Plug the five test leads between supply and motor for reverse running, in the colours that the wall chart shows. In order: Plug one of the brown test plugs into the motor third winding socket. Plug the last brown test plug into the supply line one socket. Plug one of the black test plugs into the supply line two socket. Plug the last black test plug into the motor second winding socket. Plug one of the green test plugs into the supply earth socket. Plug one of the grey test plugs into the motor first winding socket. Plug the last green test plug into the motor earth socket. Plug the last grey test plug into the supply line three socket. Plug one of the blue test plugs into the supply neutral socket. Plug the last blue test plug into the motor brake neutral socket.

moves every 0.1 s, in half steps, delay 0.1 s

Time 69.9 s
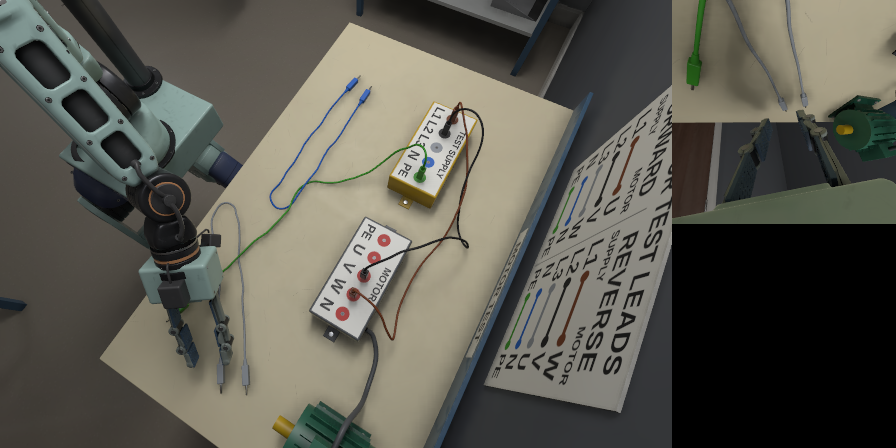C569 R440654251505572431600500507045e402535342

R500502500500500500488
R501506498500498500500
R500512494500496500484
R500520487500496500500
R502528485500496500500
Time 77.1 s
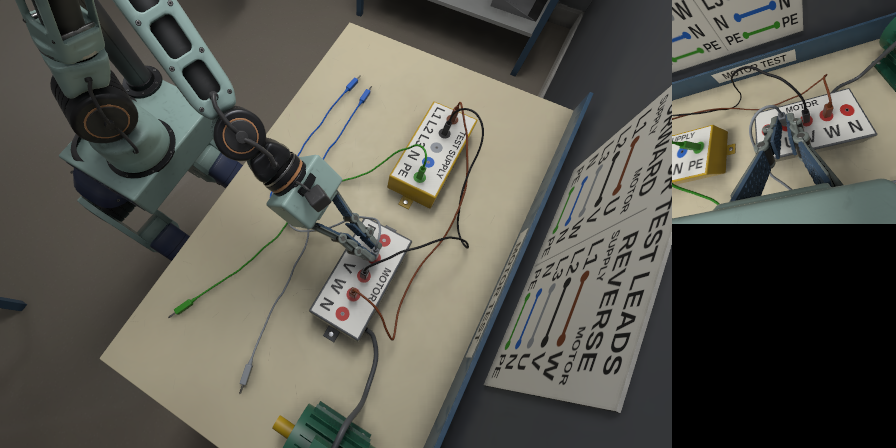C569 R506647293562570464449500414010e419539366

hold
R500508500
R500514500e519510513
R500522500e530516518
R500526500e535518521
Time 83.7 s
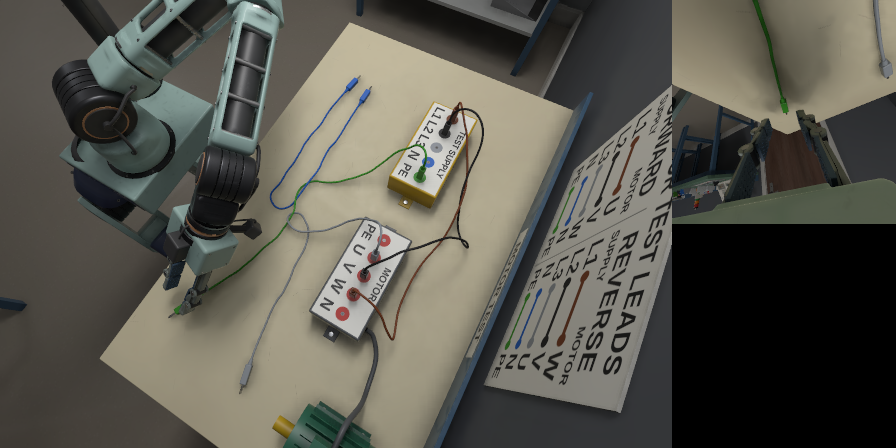C569 R423657275449575458563500422043e463591392

R501530489500506500500
R497530490
R494526493500502500500
R494520495
R497512497
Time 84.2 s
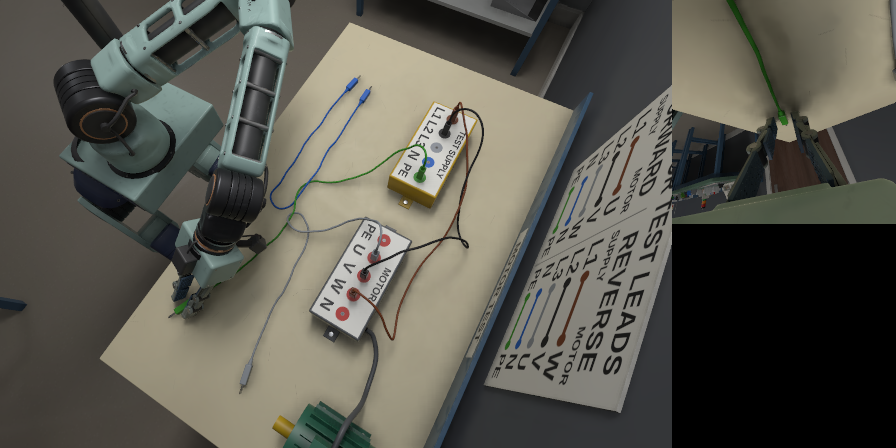C569 R422664273447575461560500420027e467595387

R498506499
R498504499500500500472
hold
hold
hold
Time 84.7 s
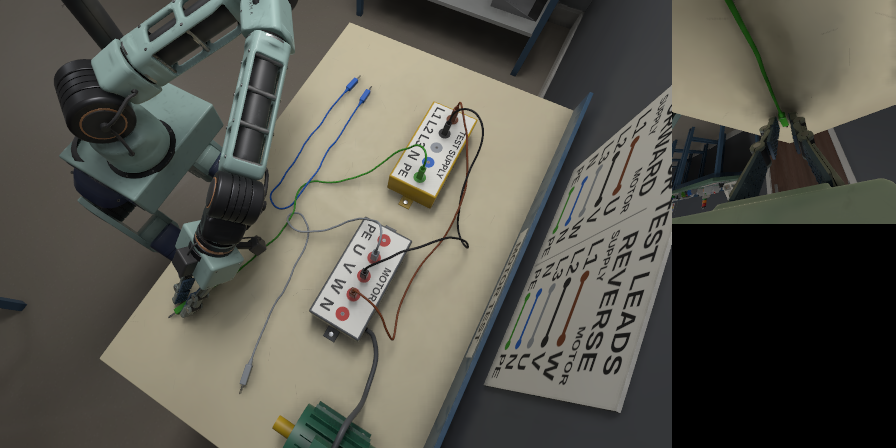C569 R422665273447575461560500420013e468595386

hold
hold
hold
hold
R502494499
R502484499
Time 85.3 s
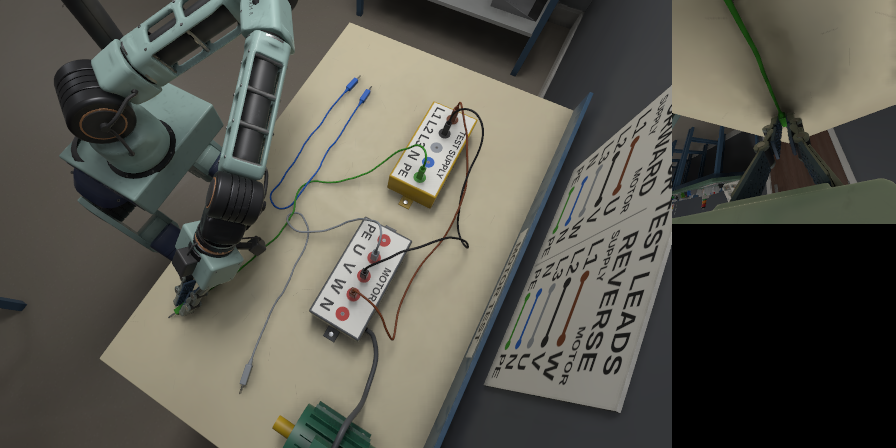C569 R422665273447575460560500420010e468595386

R504470501499500498500
R509460503498500494500
R528454510493500485500
R551454516488502474500
R573460522483502463500
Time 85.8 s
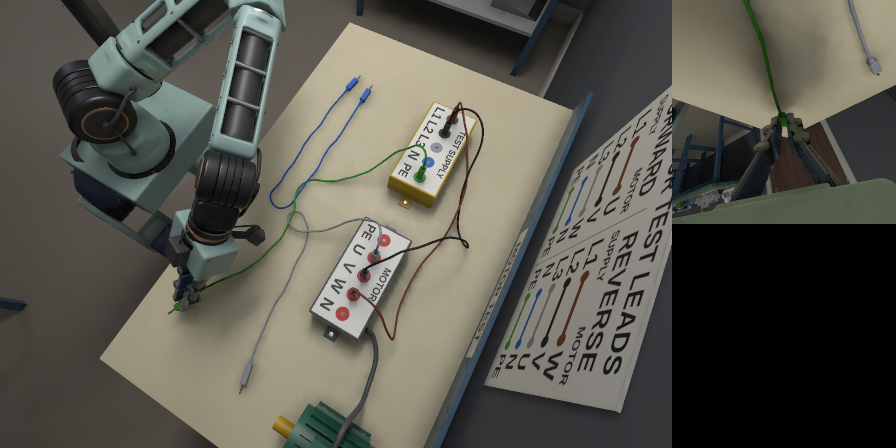C569 R427655274454578458560492420010e465591390

R590468529479504452500e446476569
R602472534478506442500e438476571
R608474534481508437500
R610474532487510435500
R610474534492512433500
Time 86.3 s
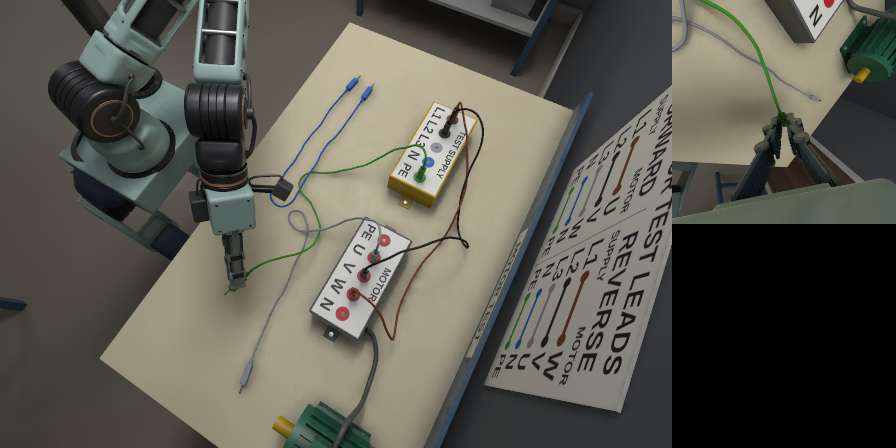C569 R453647282492582444540451422010e450586407

R611474535499514434500
R608474534503514434500
R608474534509518434500
R609474536516520437500
R612474537523520439500
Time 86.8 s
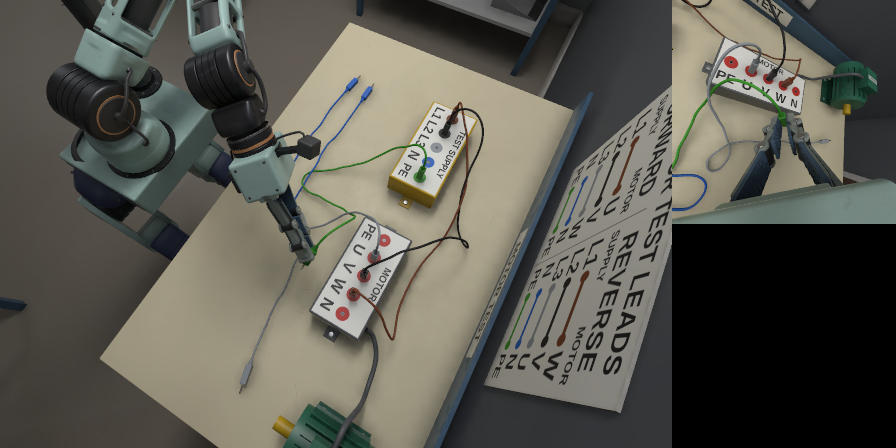C569 R483640292532576443492443419010e440583416

R605476535529520443500
R590486529534520448500
R576496525537518451500
R555512517535514458500
R533524511531510470500
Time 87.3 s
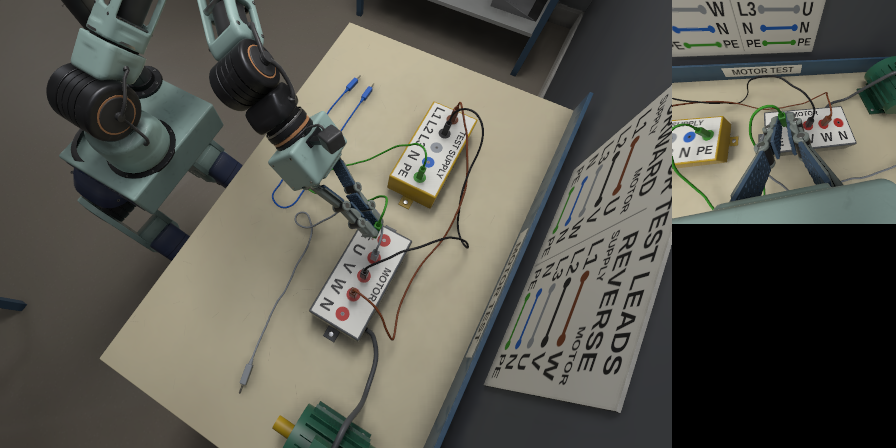C569 R508636300558568455455482413010e437577414

R514532504521508481500e515492481
R502532501512504490500
R500526500
R499518498
R500510500500500500500
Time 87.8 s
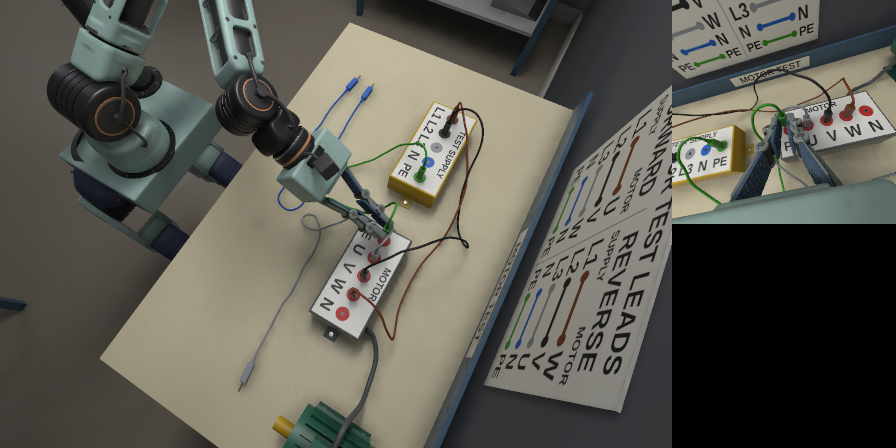C569 R511643301565566462449500414010e440575409

R500504500
hold
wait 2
R498504499
R498508499
R498510499
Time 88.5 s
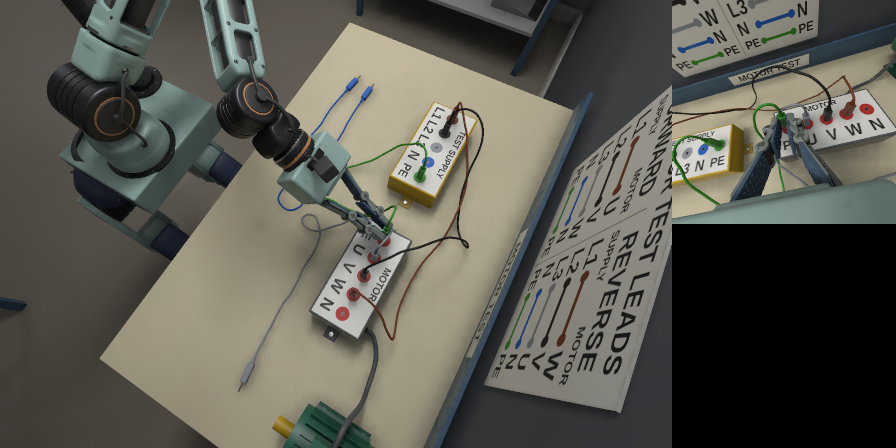C569 R511645301565566462449500414010e441575409

R499510498
R500512500
R500520500
R500526500e513520502
R498530501e516524504
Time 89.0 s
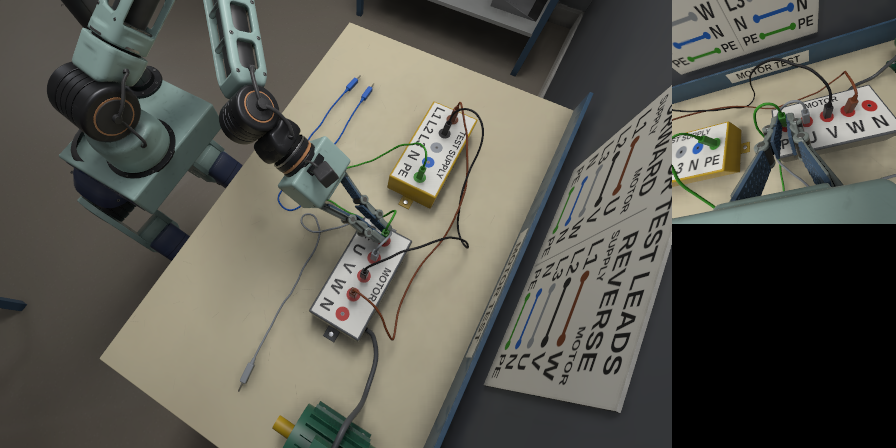C569 R511648301566565462449500414010e443577409

R500532500
R500534500
R500530500
R500520500
R500510500
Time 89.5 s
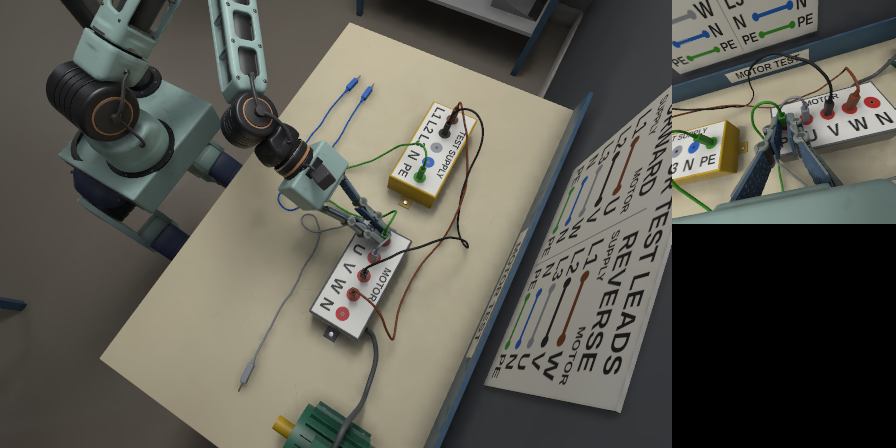C569 R511650301567563461449500414010e445581410

R500502500
R499494498
R498492499
hold
hold
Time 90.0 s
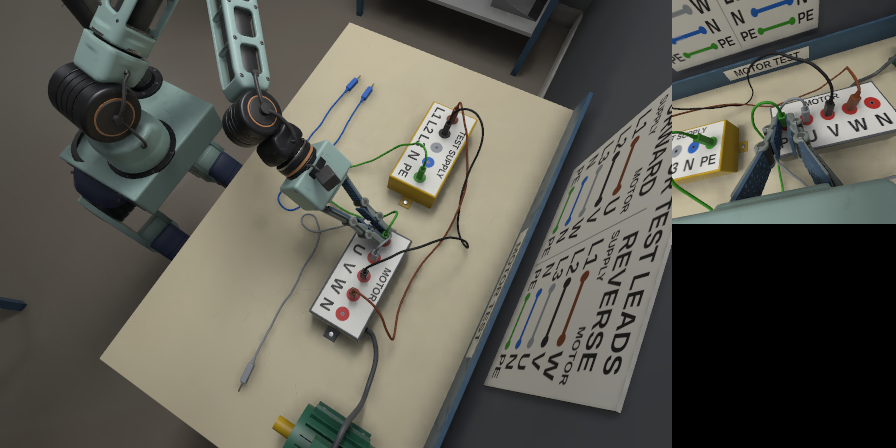C569 R511650300565566462450500414010e444578409

R498496501
R498500501499500498513
Re502508506
hold
hold
R498500501
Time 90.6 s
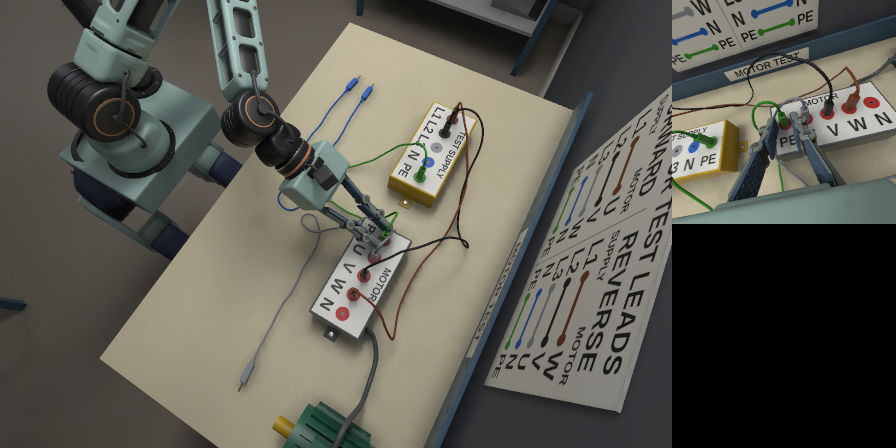C569 R510650301566565462449500414024e444579409

R493490504
R486478508
R475466514
R468456518e454476520
R463444517495498504500e447480526
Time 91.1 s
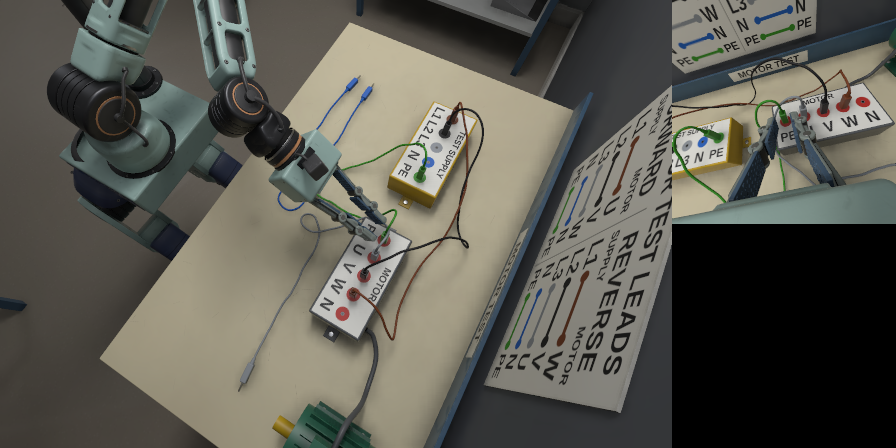C569 R506644303566565462450500414024e439575410

R466440510488496508503e449484524
R465450494479490513500e467496521
R466464477468484518506
R464484457458478527500
R459502446452476533510
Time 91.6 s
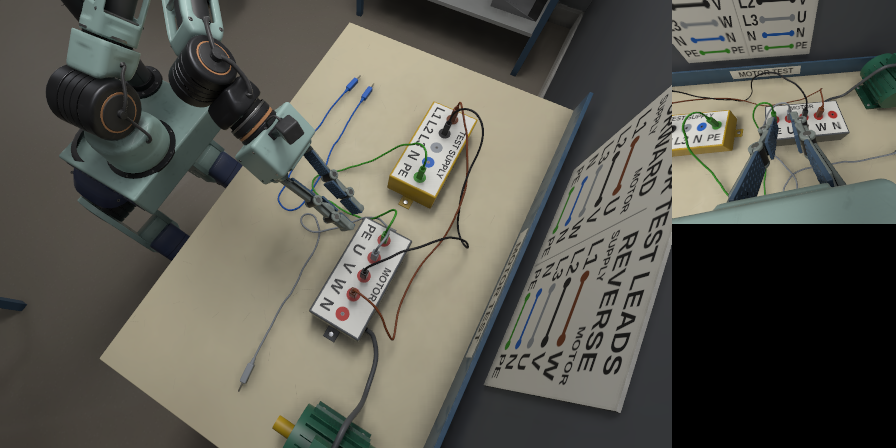C569 R497632301562564455460478411024e429573416

R454510437451474540500e544532493
R453512435453474544504e550534487
R453512433458476548500e552528480
R451512435461478551504e549526477
R451510435465478557500e550524470
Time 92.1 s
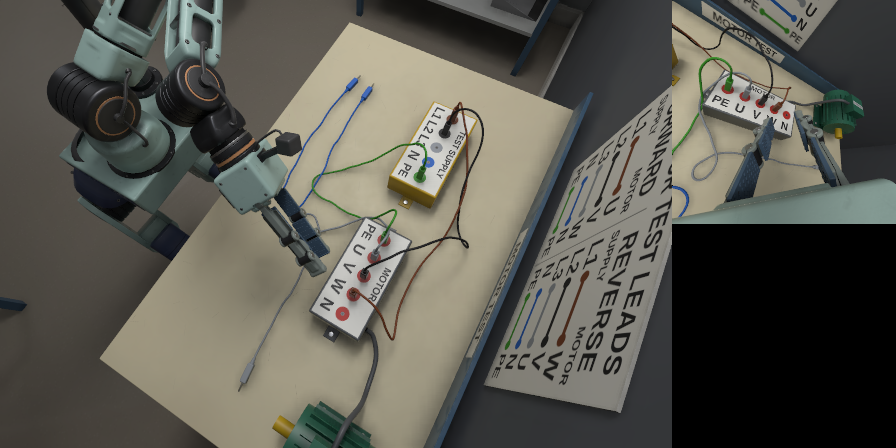C569 R484634284548565442500433425039e441580413

R451510435470478559503e550524466
R451510433474480560500
R451512435477482561500
R452514437484484565500
R454518439493486567500
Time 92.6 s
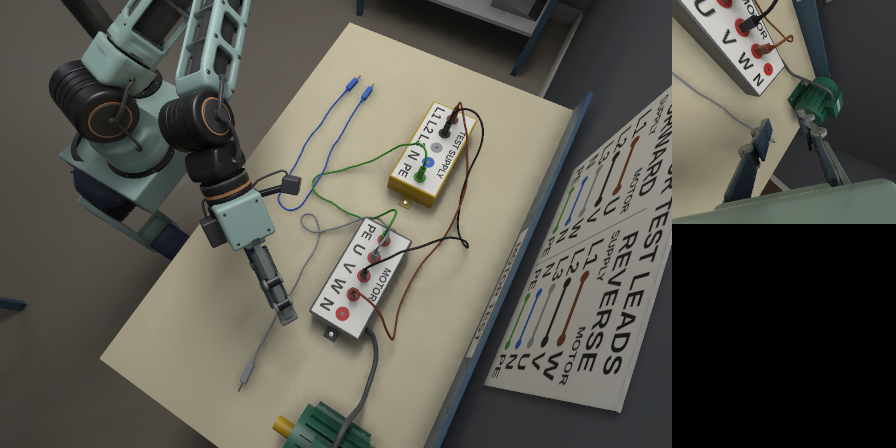C569 R470637266522570432553433448045e454586403

R455526440497488568500e556544443
R459534446499488567500e554558444
R466544456504490561500e547562448
R471552465509492558500e541564450
R480552477509494545500
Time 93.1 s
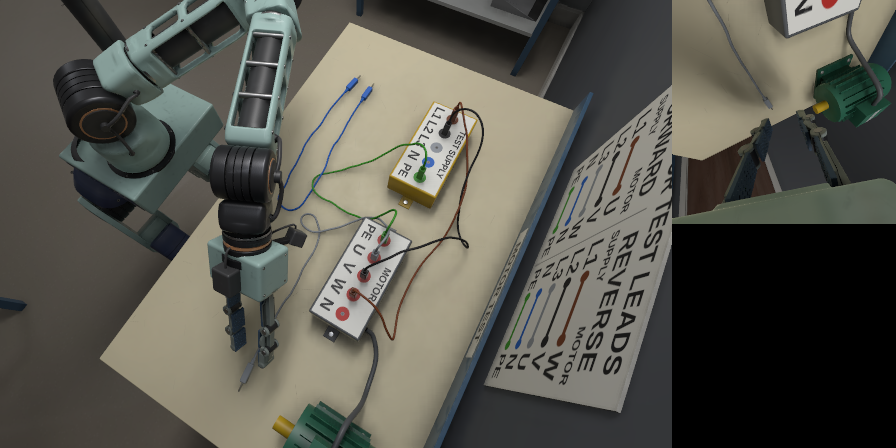C569 R458648251481573434589484457045e470602385

R487544485505496532500
R494532493503498518500
R498522499502498508500
R500510500
hold
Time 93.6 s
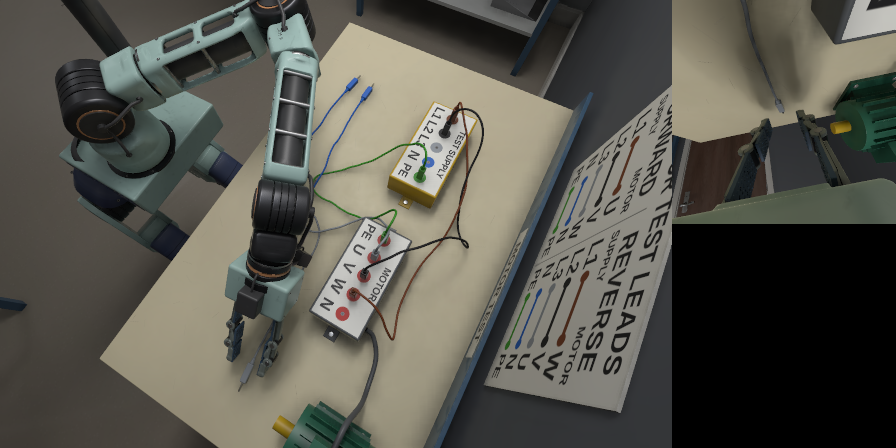C569 R457656249471571436591501459045e473609381

hold
R498506499500500500483
R494516493
R490526488500498500500
R490532486
R490530486
